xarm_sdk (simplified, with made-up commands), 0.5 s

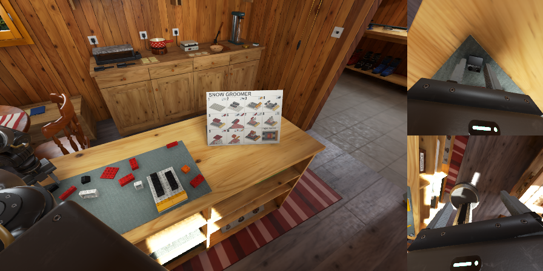R 460 -305 381, 0 0 -100, 0 -100 0, 110. L 162 823 34, 0 0 -100, 100 -4 0, 41. Base. Head 28 42. Camera 124 40 690, 66 35 -67, 47 -88 0
right.set_servo_cartesian([459.9, -305.1, 380.8, 180.0, 0.0, 0.0])
right.set_gripper_position(850)
left.set_servo_cartesian([162.0, 823.3, 33.6, -179.8, 0.1, 87.5])
left.set_gripper_position(319)
base.move(0.0, 0.0, 0.0)
head.move(28.0, 41.9)

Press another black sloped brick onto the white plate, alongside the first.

right.set_servo_cartesian([459.6, -305.4, 380.8, 180.0, 0.0, 0.0])
left.set_servo_cartesian([161.7, 823.2, 26.2, -179.8, 0.0, 87.5])
head.move(27.8, 42.0)
